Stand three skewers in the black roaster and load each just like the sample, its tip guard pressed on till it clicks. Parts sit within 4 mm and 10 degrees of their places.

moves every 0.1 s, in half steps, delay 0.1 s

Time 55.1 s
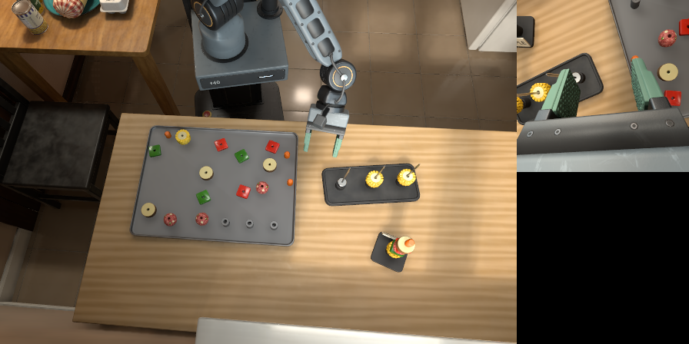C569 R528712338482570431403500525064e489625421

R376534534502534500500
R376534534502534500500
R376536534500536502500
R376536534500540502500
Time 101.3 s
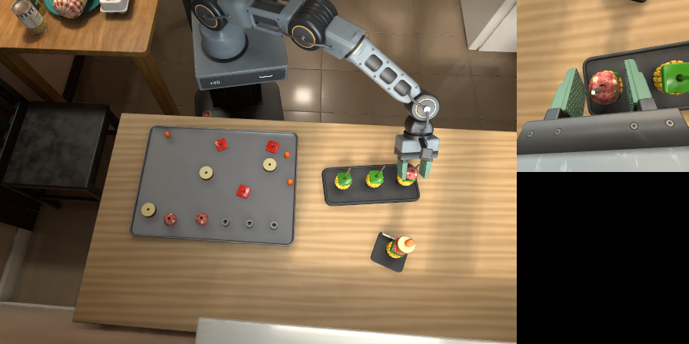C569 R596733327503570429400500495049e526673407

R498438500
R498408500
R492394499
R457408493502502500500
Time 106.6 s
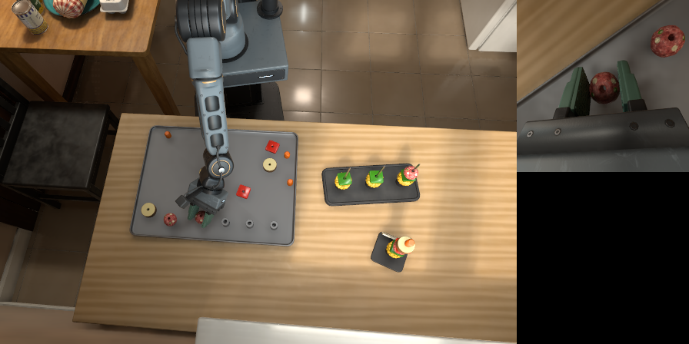C569 R449743301466571438413500549035e464644387

R583442516500488500500
R606450522502486500500
R614452523502484500500
R614454523500484500500
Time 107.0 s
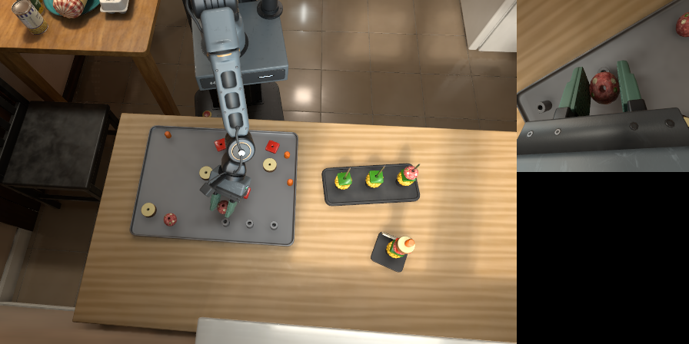C569 R469730305472571435408500540034e471636396

R614454523500484500500
R616454523500484500500
R616454523500484500500
R616456525500482500500
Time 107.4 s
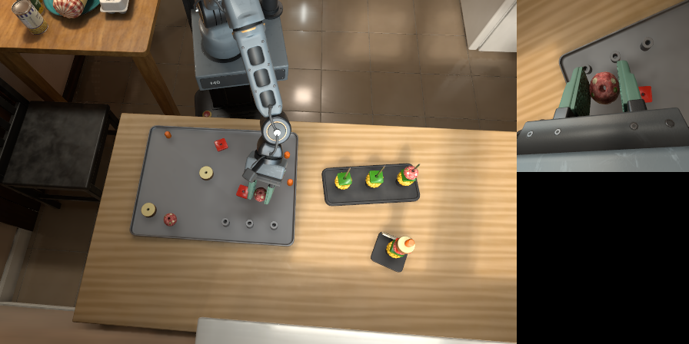C569 R494720310480570432404500529034e479631404

R618462523500482500500
R618464523502484500500
R620470523502484498500
R622474525500482498500
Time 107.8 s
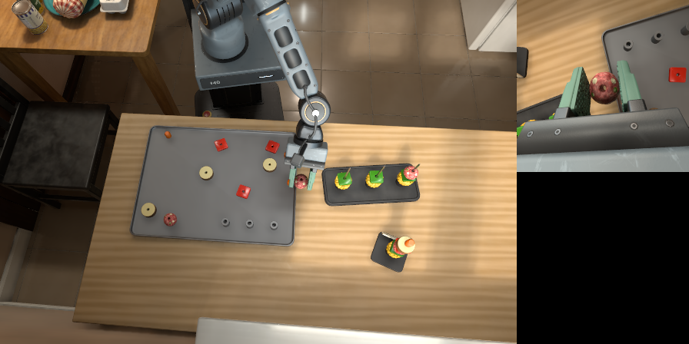C569 R521711315488571430401500516034e487629410

R622478525500484500500
R622484525500484500500
R622490525500486500500
R620496525500486498500
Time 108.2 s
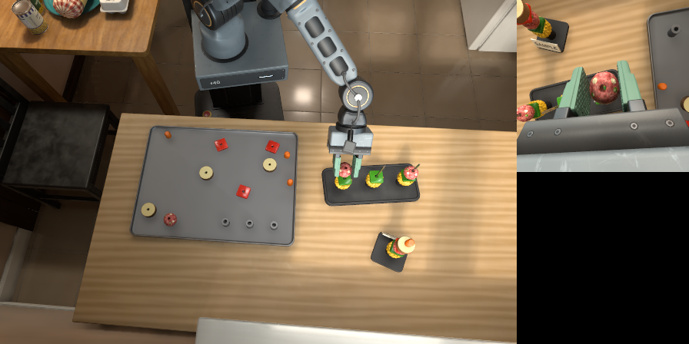C569 R548707321497571429400500504034e496633411

R612502523500488498500
R594508519500490500500
R561520511
R531530506500496498500
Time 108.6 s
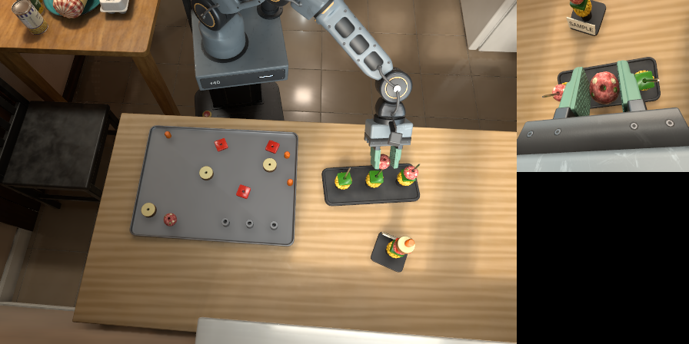C569 R571708325502571430400499496034e507641411

R510520501
hold
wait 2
R500500500
R500504500
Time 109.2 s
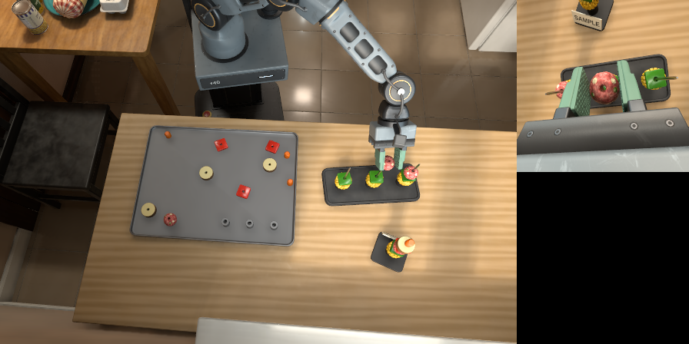C569 R573712326504571430400500495034e510644410

R500510500
R500516500
R500522500
R500536500
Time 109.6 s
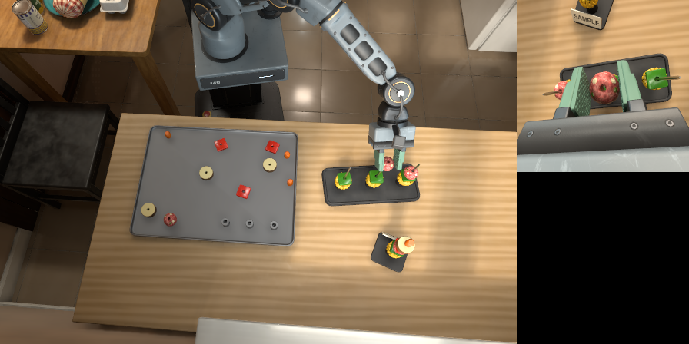C569 R573714326504571430400500495034e511644410

R500554500
R500562500
R498558500
R498546500
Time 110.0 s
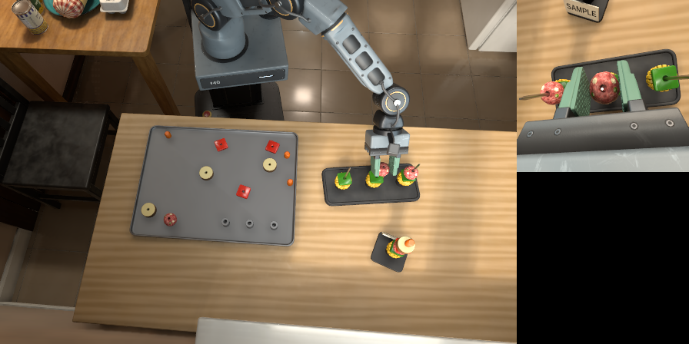C569 R574725326504571430400500495034e513649408

R500534500
R500522500498500500515
hold
hold
